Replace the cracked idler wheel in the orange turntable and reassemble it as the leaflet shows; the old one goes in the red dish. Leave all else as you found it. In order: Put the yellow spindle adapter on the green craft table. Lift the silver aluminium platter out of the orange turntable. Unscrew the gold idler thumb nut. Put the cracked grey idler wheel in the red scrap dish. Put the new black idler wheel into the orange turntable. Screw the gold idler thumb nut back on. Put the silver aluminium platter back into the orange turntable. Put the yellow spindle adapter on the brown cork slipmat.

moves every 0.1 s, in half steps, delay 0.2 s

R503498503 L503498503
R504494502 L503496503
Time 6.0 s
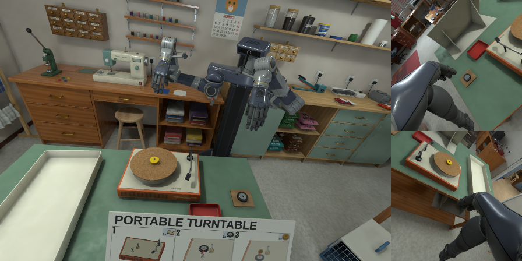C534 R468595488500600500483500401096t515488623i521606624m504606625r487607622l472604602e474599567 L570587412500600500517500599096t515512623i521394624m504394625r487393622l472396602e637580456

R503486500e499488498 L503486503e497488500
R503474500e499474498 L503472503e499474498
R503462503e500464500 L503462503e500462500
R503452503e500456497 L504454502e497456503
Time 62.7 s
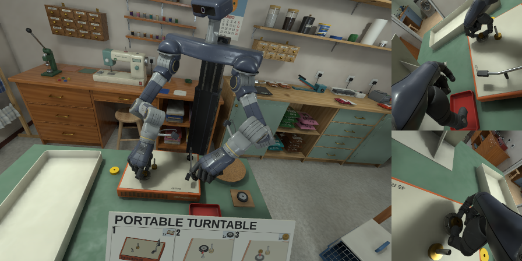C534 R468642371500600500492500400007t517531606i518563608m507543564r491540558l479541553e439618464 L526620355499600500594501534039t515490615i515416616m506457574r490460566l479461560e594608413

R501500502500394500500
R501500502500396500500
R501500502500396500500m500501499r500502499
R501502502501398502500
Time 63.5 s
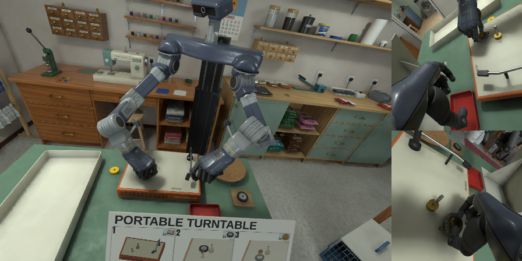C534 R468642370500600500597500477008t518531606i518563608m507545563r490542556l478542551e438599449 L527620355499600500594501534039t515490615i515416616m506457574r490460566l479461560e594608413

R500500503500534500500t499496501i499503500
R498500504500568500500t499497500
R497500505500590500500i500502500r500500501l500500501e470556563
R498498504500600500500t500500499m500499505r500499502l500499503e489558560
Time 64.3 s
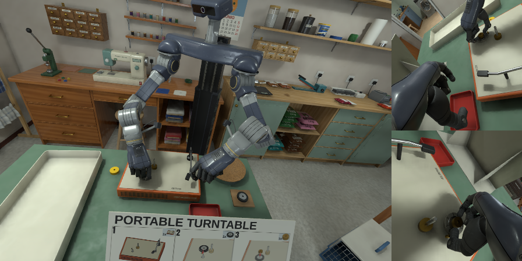C534 R468642371500600500534500406013t517527606i518567608m507543570r490540561l478540554e436617465 L526620356499600500594501534039t515490615i515416616m506457574r490460566l479461560e594608413

R501500504500610500500m500500502r500500502l500500502
R500500503500612500500r500500502
R500500503501610502500r500500502
R501498504501606502500r500500502l500500501e560466437
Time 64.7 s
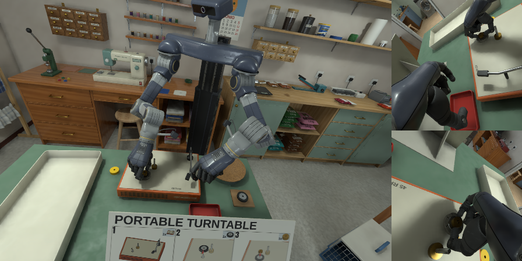C534 R468642371501600499454500411014t517527606i518567608m507544574r490540564l478540558e446619461 L527620355499600500594501534039t515490615i515416616m506457574r490460566l479461560e594608413

R501498504501594502500t500505500i500495500l501499501
R500498506501568502500
R501498504501536502500i500495500
R498498504501502502500t500498500i500499500
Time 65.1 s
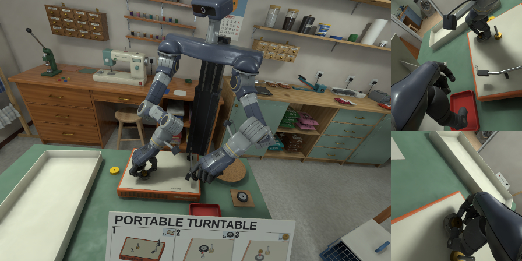C534 R468642372500600499409500458009t517529606i518564608m507543574r490540566l479539559e457613451 L527620355499600500594501534039t515490615i515416616m506457574r490460566l479461560e594608413

R498498504501472502500t501502498i501495497m500500499r500500499
R497500503500438500500t502507496i502492495m500500497r500500497l500500498
R498500501502412499500t501510496i502489495e442528546
R498498501500398500500i502491496m500500497r500500497l501500497
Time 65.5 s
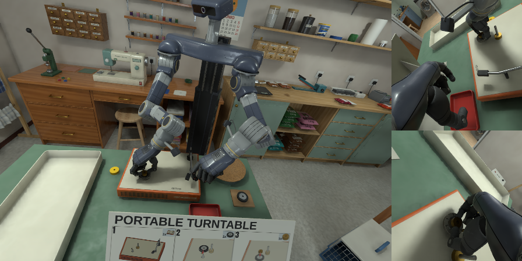C534 R468642372500600500418500442008t518530606i518562607m507543573r490540565l479539559e454616454 L527620355499600500594501534039t515490615i515416616m506457574r490460566l479461560e594608413

R500498500500392500500t501510496i502489495m500500497r500500497l501501497
R500500500500390500500m500500497
R501500502500390500500t500510496m500500497r500500497l500500498e450492525
R501500502500392500500m500500497r500500497l500500498
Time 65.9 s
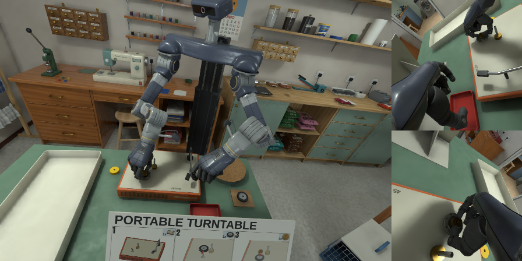C534 R468642371500600501484500401007t518531606i518562608m507543569r491540561l479540555e442620464 L526620356499600500594501534039t515490615i515416616m506457574r490460566l479461560e594608413

R501500502500394500500
R501502502500394500500m500500497r499501498l500501498
R501502502500396500500
R501502502500398500500
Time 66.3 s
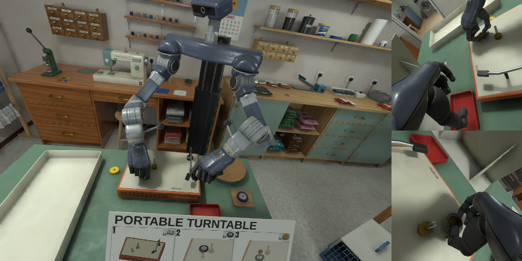C534 R468642371499600500560500420007t518531606i518563608m507544566r491540558l479540553e435613462 L526620355499600500594501534039t515490615i515416616m506457574r490460566l479461560e594608413

R503502503500402500500m500501498r500501499l500501499
R503500503502428499500
R503498503503456500500
R501498504501480502500m500501500r500501499l500501499
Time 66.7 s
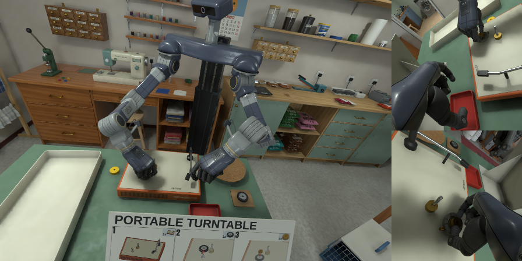C534 R468642370500600500597500474008t518531606i518563608m507544563r490541557l478541552e438600450 L527620355499600500594501534039t515490615i515416616m506457574r490460566l479461560e594608413

R501498504498494501500
hold
R500498503500500500500
hold
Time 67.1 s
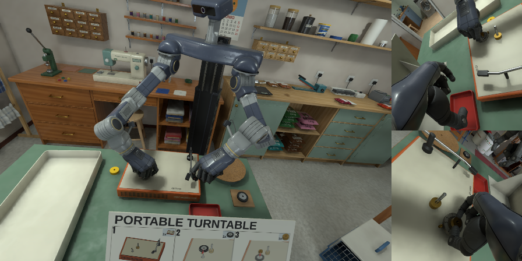C534 R469642371500600499599500483008t517531606i518563608m507545563r490542556l478542551e439598447 L526620355499600500594501534039t515490615i515416616m506457574r490460566l479461560e594608413

hold
R500496503
R500494503t501509496i501490495r500501499
R500492503t501508496i501491496
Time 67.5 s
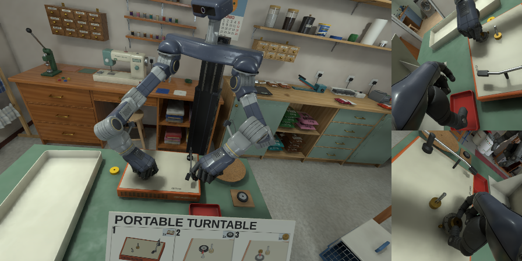C534 R469642371500600500599500483008t517531606i518563608m507545563r490542556l478542551e439598447 L527620355499600500594501534039t515490615i515416616m506457574r490460566l479461560e594608413

R500492503t500507496
Rt500506497i501492496
hold
hold
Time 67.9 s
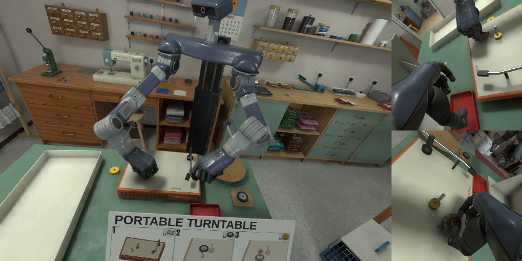C534 R469641370500600500599500483008t517531606i518563608m507545563r490543556l478542551e439598447 L527620355499600500594501534039t515490615i515416616m506457574r490460566l479461560e594608413

Ri501492497 Lt500500501i500499502
Lt501504505i501494506m499499511
Lt502512508i504486509m498487534
Lt499518507i505485507m499456547
Lt499517504i506489504m501442539
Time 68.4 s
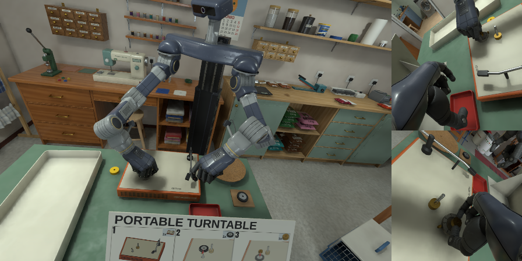C534 R469640370500600500599500483008t517531606i518563608m507545563r490543556l478542551e439597447 L527620355499600500594501534044t515493618i516412620m506457580r490460566l479461560e594608413

Lt500510501i505496501m502451518
Lt500504499i504496499m502473502
Lt500501500i502497499m500490499
hold
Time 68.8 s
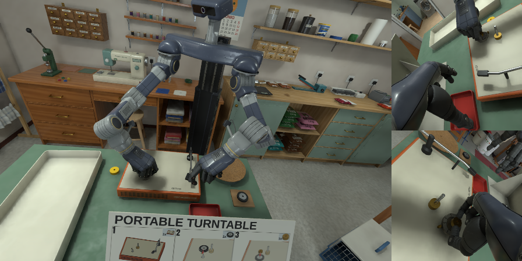C534 R469641370500600500599500483008t517531606i518563608m507545563r490543556l478542551e439597447 L527620355499600500594501534096t515511623i523397625m506400626r490460566l479461560e594608413

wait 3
Rt500505497
hold
Lt500497501i500501501m500501500
R500496503 L491498505t500487501i500513501m500509500
R500494503 L475498508t500484501i500515501m500512500
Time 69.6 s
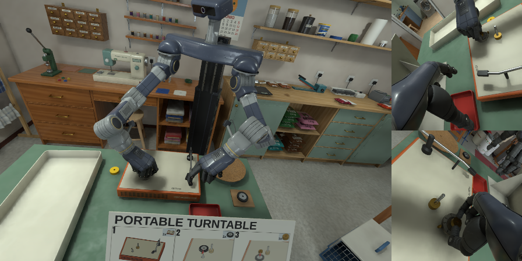C534 R469641370500600500599500483008t517531606i518563608m507545563r490543556l478542551e439598447 L527620355499600500594501534096t515512623i524394624m506394625r490460566l479461560e594608413

R498488504 L449498518m500512500e481496490
R497482505 L423500525t500490500i500510500m500512500e468494485
R491476514 L406500529498500501500i500505500m500511500e456494483
R480470526 L399498530t500495500i500505500m500505500e449494481
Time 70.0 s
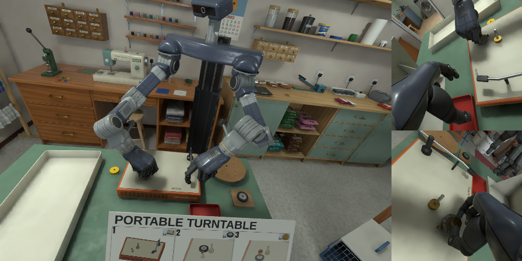C534 R469639371500600500599500483008t517531606i518563608m507545563r490543556l478542551e439597447 L519620358499600500594501534074t515496624i524409625m506406625r490460566l479461560e590607411

R463466540 L396502533498500501500t500499500i500499500e445494482
R451460551 L396508533t500491500i500504500m500503500r500500499l500500499e442494485
R445458559 L397516531498500501500t500501500i500501500m500501500r500500501l500501500e438496490
R442458561 L399522530t501491500i500506500m500505500r500500499l500500499e439498494
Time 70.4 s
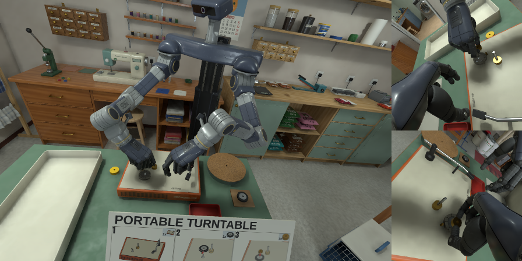C534 R463632376500600499599500483008t517531606i518563608m507545563r490543556l478542551e432599453 L497621364499600500594501534063t515491624i524414626m506413625r490460566l479461560e578606407

R443460560 L407528528498500504500t500503500i500500499m500501500r500500501l500500501e443500499
R448462556 L420532524i500499500
R460470545 L443530520i500498500
R474480531e481492514 L468522512
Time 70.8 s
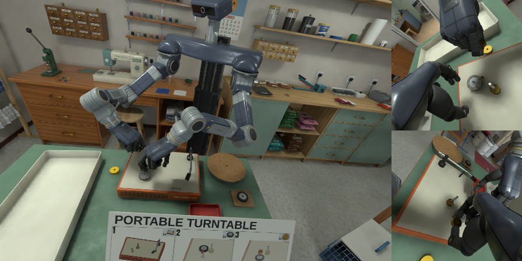C534 R450624389500600499599500483008t517531606i518563608m507545563r490543556l478542551e424601461 L475626369498600499594503534054t515487625i524418625m506417625r490460566l478461559e566605407

R488488516 L488514505
hold
hold
hold
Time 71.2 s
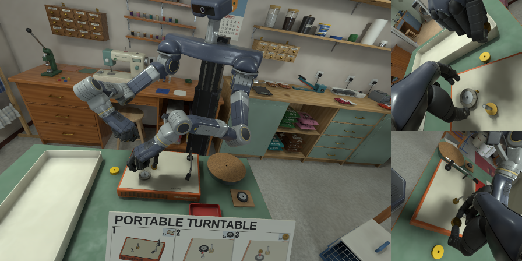C534 R445620395500600499599500483008t517531606i518563608m507545563r490543556l478542551e421601464 L468631371497600499594503534059t515490625i524416625m506416625r490460566l478461560e563606407

hold
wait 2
L504498502
hold
hold
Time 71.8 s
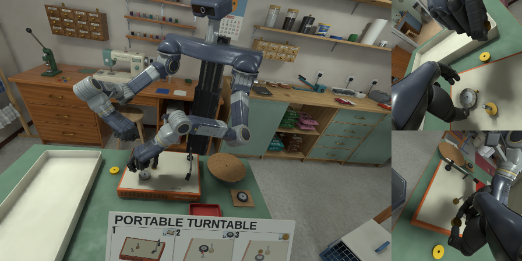C534 R445620394500600500599500483008t517531606i518563608m507545563r490543556l478542551e421600464 L469631371497600499594503534059t515490625i524416625m506416625r490460566l478461560e563606407

L501500502
L501506502
L501514502
L500526500
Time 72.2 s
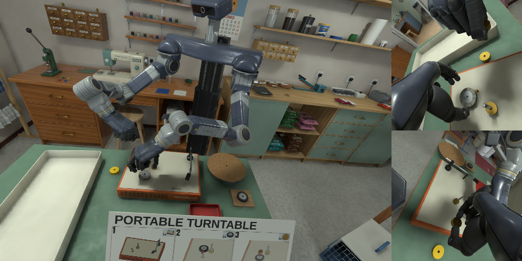C534 R445620394500600500599500483008t517531606i518563608m507545563r490543556l478542551e421600464 L469631371497600499594503534059t515490625i524416625m506416625r490460566l478461560e563607408

L500532500
Rt500504498i502492496 L500532500
L501528502t500496500i500504500m500504500
L501518502t500489500i500511500m500511500
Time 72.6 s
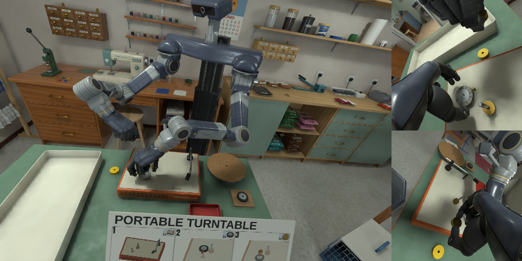C534 R445620394500600500599500483008t517531606i518563608m507545563r490543556l478542551e421600464 L469638371497600499594503534059t515490625i524416625m506416625r490460566l478461560e563609409

L501510502t500495500i500502500m500502500r500500499l501500499
Li500502500m500502500
L501500502t500500499i500501500m500501500
Lt501494499i500506499m500505499l500500499
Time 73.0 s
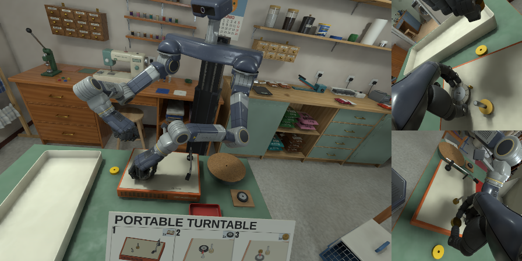C534 R445620394500600500599500483008t517531606i519562608m507545563r490543556l478542551e421600464 L468641371497600499594503534048t515484625i524421625m506421625r490460566l479461559e563610410

Lt501488498i499508499m500507498r500500497l500500498
Lt501486498i499507499m500507498l501500497
L504492502r500500497
L504486502t501486498i500507499m500507499r500500497l501499497
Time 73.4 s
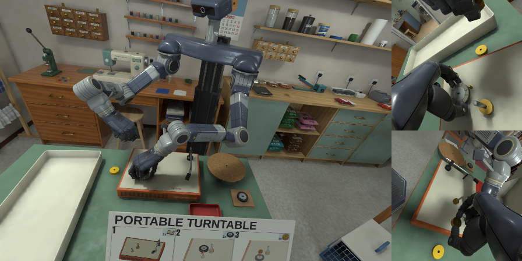C534 R445620394500600500599500483008t517531606i519562608m507545563r490543556l478542551e421600464 L468641371497600499594503534042t515482624i524425625m506425625r490460564l479461558e563610410

L501478502r500500497
L501470502l500500498
L510464499500498500500r500500497l500500498
L522460492500496500500
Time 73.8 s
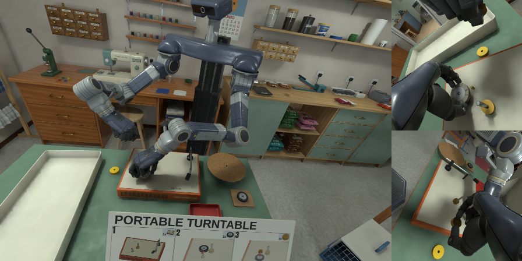C534 R445620394500600500599500483008t517531606i519562608m507545563r490543556l478542551e421600464 L469637371497600499594503534041t515482624i524426625m506425625r490460560l479460555e563609409

L545462479500494500500e526484488
L564464470500494500500r500499498l500499498
L581466462500492500500
L588470458500490500500
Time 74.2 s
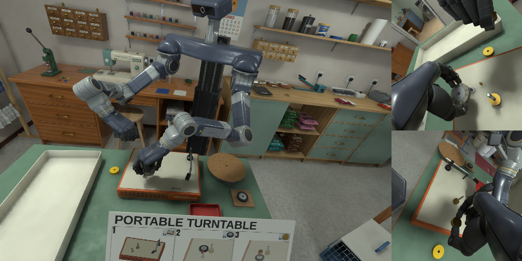C534 R445620394500600500599500483008t517531606i519562608m507545563r490543556l478542551e421600464 L477629367497600498592503538041t515482624i524426625m506425625r490460558l479460553e569607407

L589474456500488500500r499499499l500499499
L589478456502490499500
L589490459502490499500e545496503
L588506458500490500500r500498499e545502509
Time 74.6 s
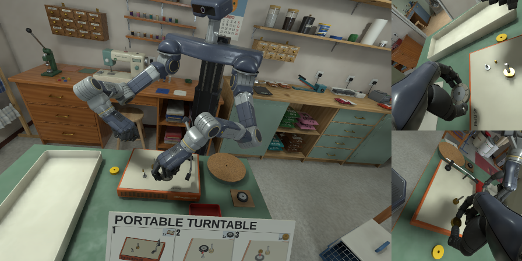C534 R445620394500600500599500483008t517531606i519562608m507545563r490543556l478542551e421600464 L496623357497600499589503545041t515482624i524426625m506425625r490459556l478459551e579607408

L584526459500490500500e539512517
L581542462500490500500
L579552463499490498500
L575554464499490498500
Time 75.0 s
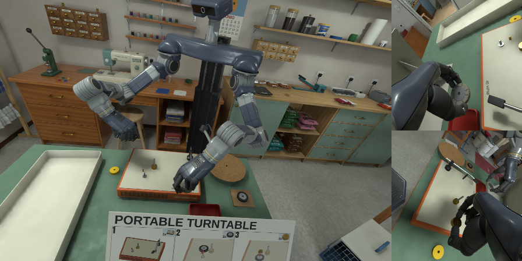C534 R445620394500600500599500483008t517531606i519562608m507545563r490543556l478542551e421600464 L515628348497600499586503552041t515482624i524426625m506425625r490457556l478458551e588609412

L566554469500492500500
L554550474500494500500
L537538484
L520522493499498498500
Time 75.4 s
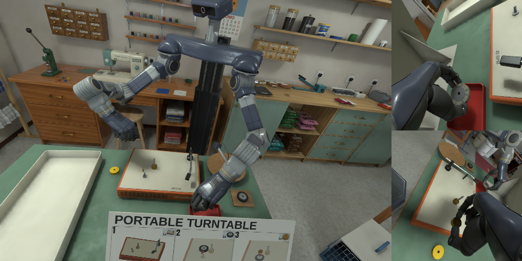C534 R445620394500600500599500483008t517531606i519562608m507545563r490543556l478542551e421600464 L529640340497600499582503557041t515482624i524426625m506425625r490457556l478458551e592613417

L507510499
hold
hold
hold
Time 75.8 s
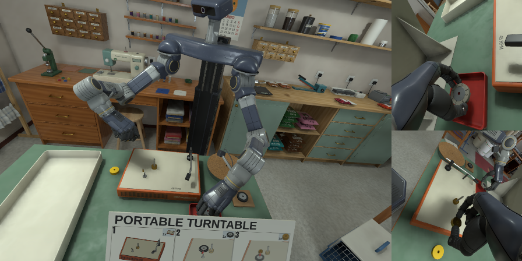C534 R445620394500600500599500483008t517531606i519562608m507545563r490543556l478542551e421600464 L532644339498600498582503558041t515482624i524426625m506425625r490457556l478458551e592614418

hold
hold
L497496503
hold
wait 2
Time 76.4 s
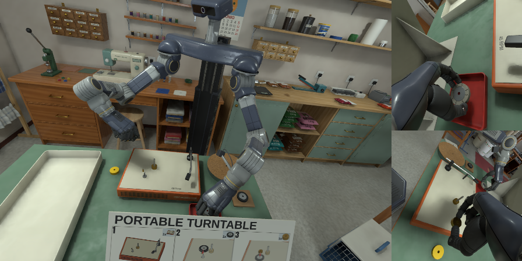C534 R445620394500600500599500483008t517531606i519562608m507545563r490543556l478542551e421600464 L531643339498600498582503558041t515482624i524426625m506425625r490457556l478458551e592614417

L501506502
L500514503
L500526503
L500534503
L501534502e500506506
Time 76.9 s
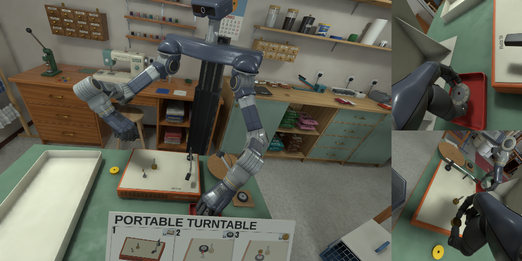C534 R445620394500600500599500483008t517531606i519562608m507545563r490543556l478542551e421600464 L531646339498600498582503557041t515482624i524426625m506425625r490457556l478458551e592615418

L501528502
L501518502
L500508503
L500502503
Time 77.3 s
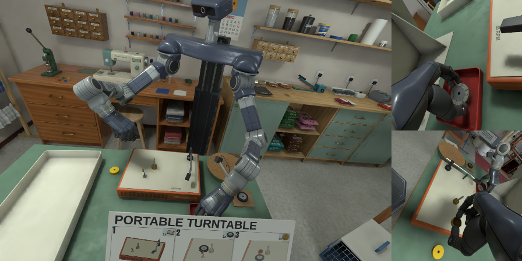C534 R445620394500600500599500483008t517531606i519562608m507545563r490543556l478542551e421600464 L532653339498600498582503558041t515482624i524426625m506425625r490457556l478458551e591617420

hold
hold
Lt500493499i499503500m500503499
Lt501500500i500501500m500501500
Lt500502500i500498500m500499500
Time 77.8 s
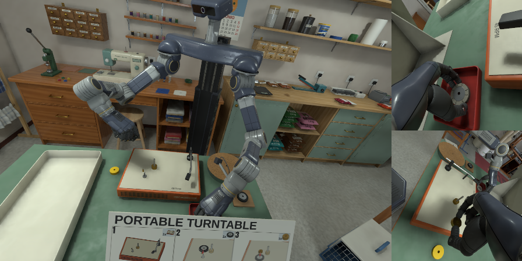C534 R445620394500600500599500483008t517531606i519562608m507545563r490543556l478542551e421600464 L531653339498600498582503558041t515482624i524425625m506425625r490457556l478458551e591617420

Lt500503500i500497500m500497500
Lt500504500i500496500m500496500
Lt500508500i500493500m500492500r500501502l500501501
Lt500509500m500494500r500503503l501503503
